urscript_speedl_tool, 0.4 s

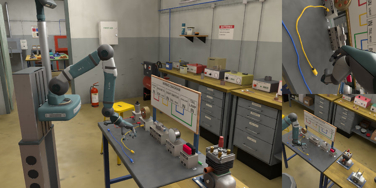R -66 666 1320, 28 86 -42, 79 4 62, 17, tips 17 24 106, 17 70 107, 6 43 74. Base. Camera 1521, 0 27 96, 100 0 0

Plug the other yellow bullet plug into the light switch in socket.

speedl(in_tool([0.006, -0.019, 0.081, 0.02, 0.03, 0.18]), a=5)
rq_move(208)
set_thumb([0.000, 0.000, 0.000])
set_index([0.000, 0.000, 0.000])
set_middle([0.000, 0.000, 0.000])
set_base([0.000, 0.000, 0.000])
